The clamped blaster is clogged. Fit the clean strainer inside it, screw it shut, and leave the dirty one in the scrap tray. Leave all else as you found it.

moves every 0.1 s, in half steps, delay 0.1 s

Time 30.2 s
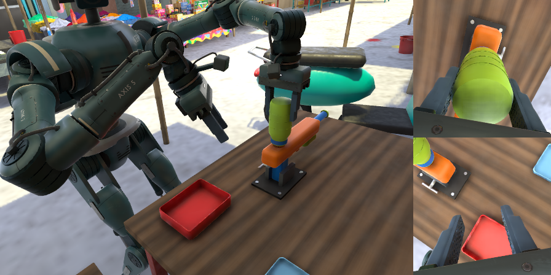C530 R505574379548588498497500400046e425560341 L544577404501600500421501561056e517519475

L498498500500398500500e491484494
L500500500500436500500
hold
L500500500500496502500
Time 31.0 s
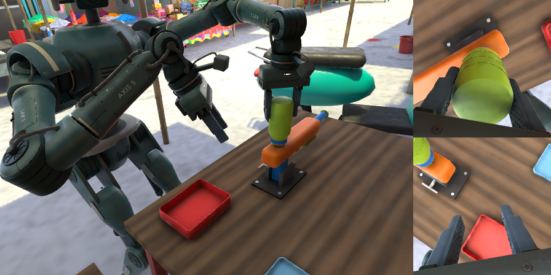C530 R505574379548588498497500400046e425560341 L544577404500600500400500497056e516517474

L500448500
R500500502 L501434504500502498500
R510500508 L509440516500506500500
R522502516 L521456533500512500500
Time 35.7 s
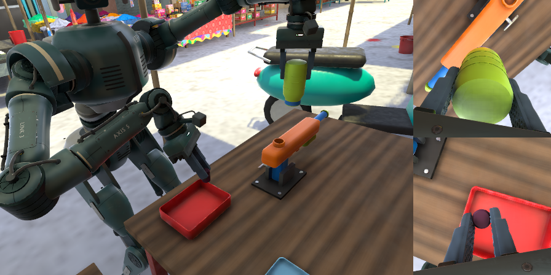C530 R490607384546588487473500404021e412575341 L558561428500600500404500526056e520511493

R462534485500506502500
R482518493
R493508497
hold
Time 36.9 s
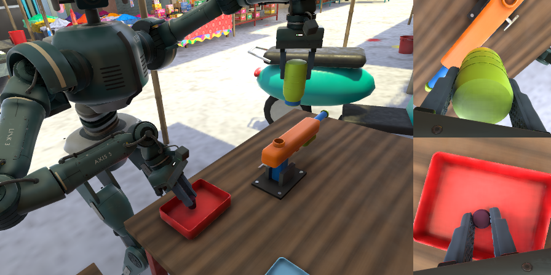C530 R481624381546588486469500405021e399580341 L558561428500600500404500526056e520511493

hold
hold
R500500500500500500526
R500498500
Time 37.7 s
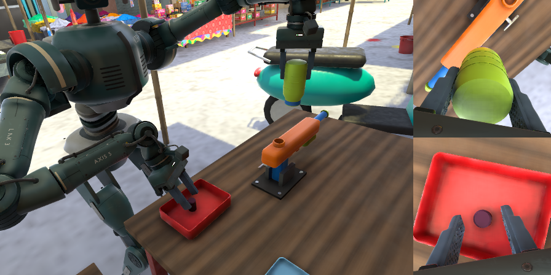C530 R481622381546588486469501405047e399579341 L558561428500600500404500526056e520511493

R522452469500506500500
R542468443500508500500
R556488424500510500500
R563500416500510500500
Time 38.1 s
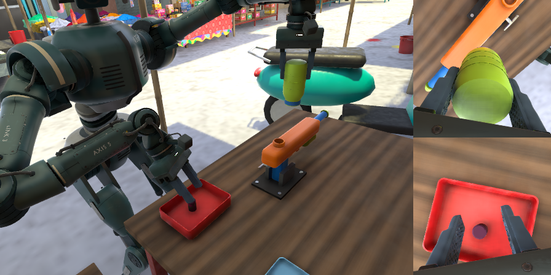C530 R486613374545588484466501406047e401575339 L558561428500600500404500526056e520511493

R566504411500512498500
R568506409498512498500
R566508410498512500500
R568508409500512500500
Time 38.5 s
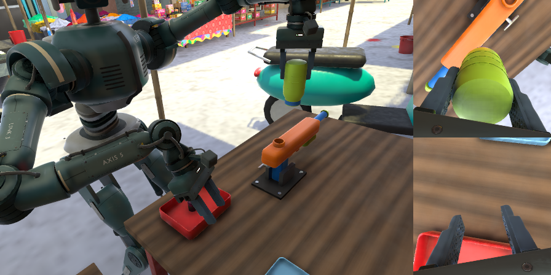C530 R499614356544588480458501409047e406574339 L558561428500600500404500526056e520511493

R570508409500512498500
R568508409498512498500
R564510412498512500500
R559510419498510500500
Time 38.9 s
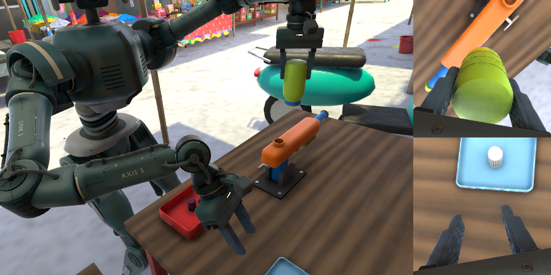C530 R514616337542588477451501413047e417573342 L558561428500600500404500526056e520511493

R547508438498508498500
R531506459498506498500
R514502479
hold
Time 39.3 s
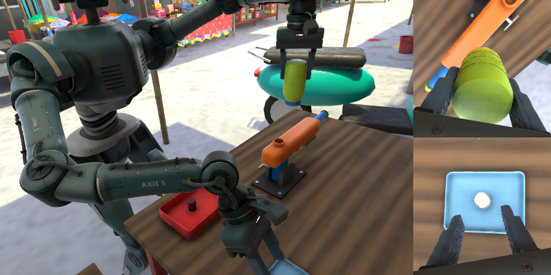C530 R523617324540588474446500416047e427571346 L558561428500600500404500526056e520511493

hold
hold
R505512497
R509522496
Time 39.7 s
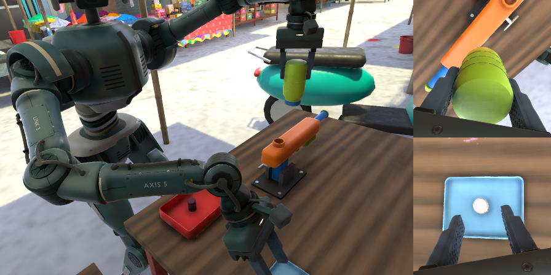C530 R524617323541588474445500416047e427571346 L558561428500600500404500526056e520511493

R515532495
R517536493500498500500
R515534491
R511526494500500500460
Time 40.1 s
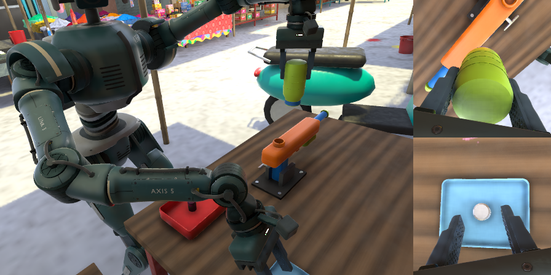C530 R527623322541588474446500416047e431572349 L558561428500600500404500526056e520511493

R507514496500500500460
R502506498500500500460
hold
hold
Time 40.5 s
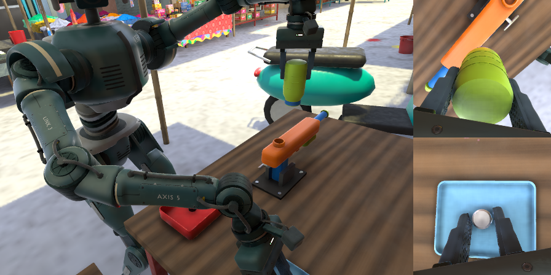C530 R528627321540588474446500416023e433573350 L558561428500600500404500526056e520511493

hold
R500484500
R501466504
R504450520500498500500
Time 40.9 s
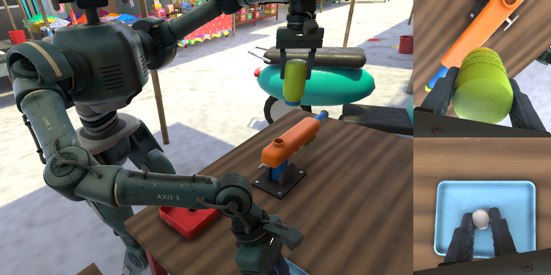C530 R528625321541588474446500416020e433572350 L558561428500600500404500526056e520511493

R506446542500492500500
R509440566500486500500
R510436582500484502500
R512436591500482502500
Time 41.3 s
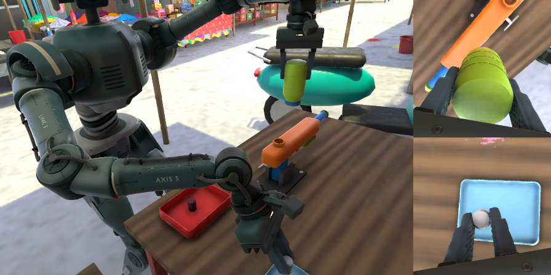C530 R529615329542587476450500413020e432570348 L558561428500600500404500526056e520511493

R513440595500480500500
R514444599500480500500
R514450599500482502500
R514454603500482502500
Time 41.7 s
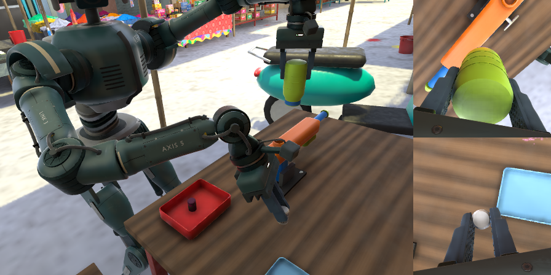C530 R532602348545588482463500407020e434567349 L558561428500600500404500526056e520511493

R515462605502482500500
R513466607502480500500
R513470607500480500500
R514468609500480500500
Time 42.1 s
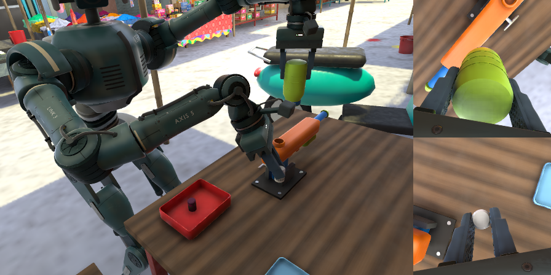C530 R535594370547588488475500403020e441564353 L558561428500600500404500526056e520511493

R515470607500482500500
R513478606500482500500
R512490600500482500500
R509498578500486500500
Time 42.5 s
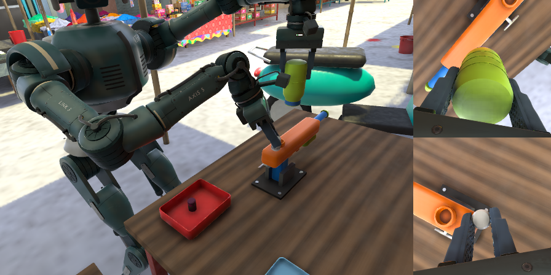C530 R538588392548588494489500401020e449562361 L558561428500600500404500526056e520511493

R508504551500492500500
R505504524502496500500
hold
hold
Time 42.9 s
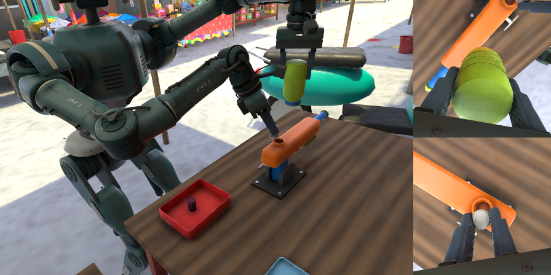C530 R539588404548588498496500400020e454562366 L558561428500600500404500526056e520511493

hold
R504502499
R508502498498500500500
R512502500
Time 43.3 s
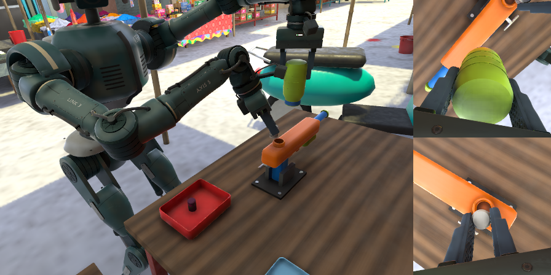C530 R540588404548588499496501400020e454562366 L558561428500600500404500526056e520511493

R512502500
R508506498
R506510499
R506512499
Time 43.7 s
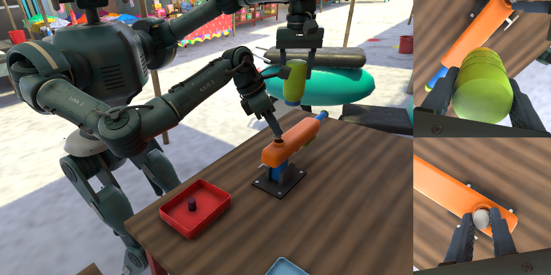C530 R542589404548588498496500400020e455561367 L558561428500600500404500526056e520511493

R506512499
R504510499
R500510500
R500510500
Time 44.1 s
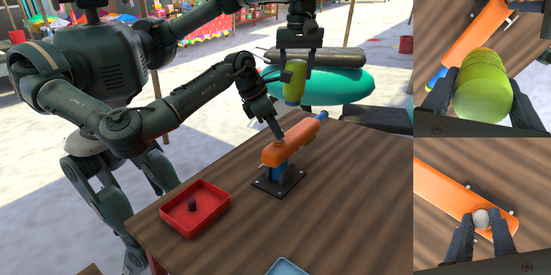C530 R543591404548588498496500400020e455562368 L558561428500600500404500526056e520511493

R498514500
R500516500
R500512500
R500512500
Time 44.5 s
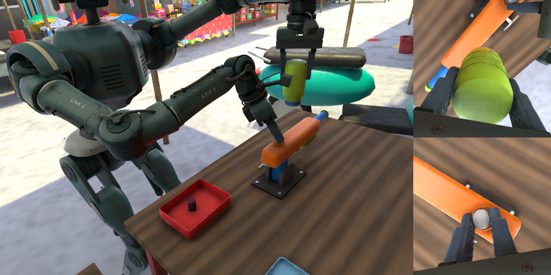C530 R543594404548588498496500400020e454564368 L558561428500600500404500526056e520511493

R498514500
R498516500
R502502500500500500500
R500502500500500502500
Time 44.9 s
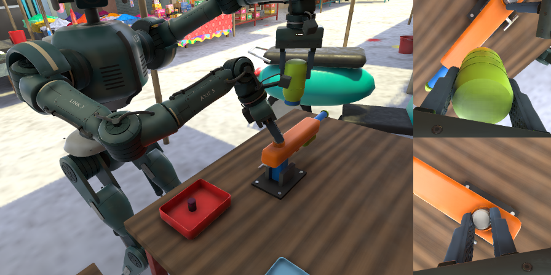C530 R543594404549587498496500400020e454564368 L558560428500600500404500526056e520511493

hold
hold
hold
hold
R500502500500500502526
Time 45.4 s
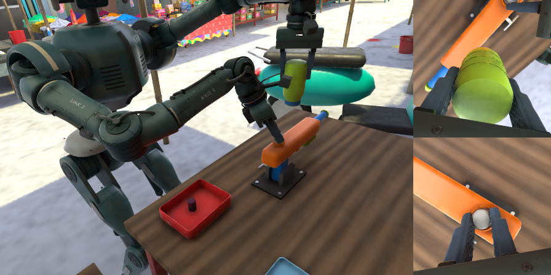C530 R543594404549587498496500400020e454564368 L558561428500600500404500526056e520511493

R500500500
R500484500
R498466500
R498450500
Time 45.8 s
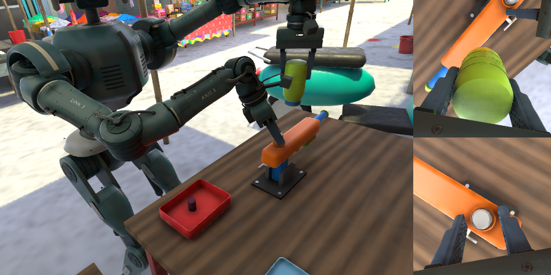C530 R543593404548588498496500400044e454563368 L558561428500600500404500526056e520511493

R493442495
R474448481
R452460465 L498500498
R431472450500500502500 L491502485500494500500
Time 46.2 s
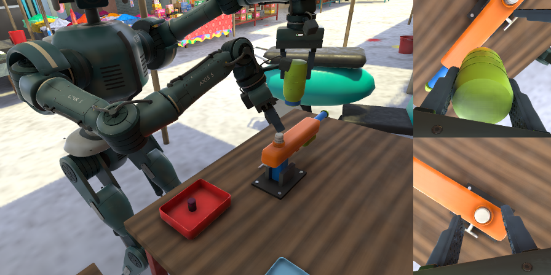C530 R541583403548588498496500400046e454558366 L558561428500600500404500526056e520511493

R418480445 L482504469500488500500
R413486440 L466508443500478500500
R410490438 L454512423500470500500
R413496440 L446518413500466500500
